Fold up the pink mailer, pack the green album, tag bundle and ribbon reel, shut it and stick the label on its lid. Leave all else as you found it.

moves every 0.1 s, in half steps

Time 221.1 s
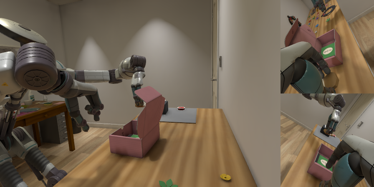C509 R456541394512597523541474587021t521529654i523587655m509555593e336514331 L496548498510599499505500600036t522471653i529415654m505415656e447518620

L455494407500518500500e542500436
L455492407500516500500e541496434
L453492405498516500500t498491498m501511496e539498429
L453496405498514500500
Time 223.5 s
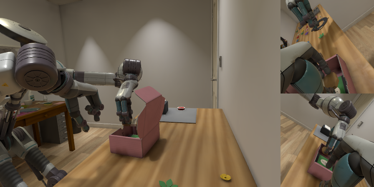C509 R456541394512597523541474587021t521529654i523587655m509555593e335514331 L484556442510599497525500597036t521471653i530415653m505415656e466523576

L525544488e499516490
L513552493e499520494
L504558498
L502552500
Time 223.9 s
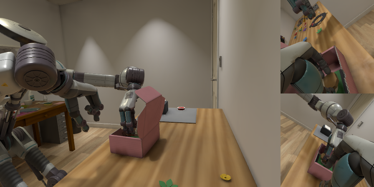C509 R456541394512597523541474587021t521529654i523587655m509555593e335514331 L487567441510599497525500597036t521471653i530415653m505415656e466527575

L500544500
L500534500
L500528500
L500516500
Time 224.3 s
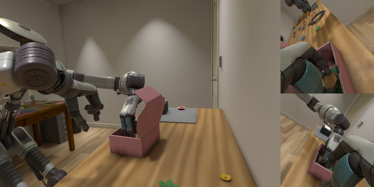C509 R456541394512597523541474587021t521529654i523587655m509555593e335514331 L487573441510599496525501597036t521472653i530416653m505416655e465531575

hold
hold
L500514500t501490498i500501500m501509496
Lt500496499m500503499
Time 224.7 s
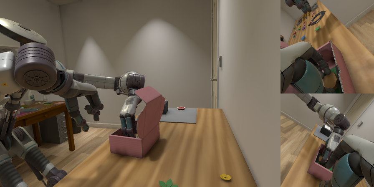C509 R456541394512597523541474587021t521529654i523587655m509555593e335514331 L487573441510599496525501597036t521473653i530416653m505416655e465531576

Lt499500500i500499500m500499500
Lt499500500
Lt501500500i500498500m500498500
Lt501500500i500497501
